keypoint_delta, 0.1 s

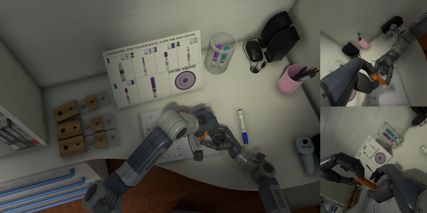R 170 1047 324, -100 -1 6, 6 4 100, 29, tips 15 25 125, 24 69 126, 7 68 126, -10 42 58, -22 41 52. L 162 995 324, 5 100 4, -89 6 -45, 11, tips 16 -34 124, 24 -60 126, 6 -59 125, -10 -43 56, -22 -41 51. Base. Camera 1132, 1 92 39, 100 -1 0

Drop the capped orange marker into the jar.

R500500500500501496501501505t500499500i500502500m500501500r501497504l500499503 L500500500510499505491500496t502489497i498510497m500502499r500500500l500500500 B500500500
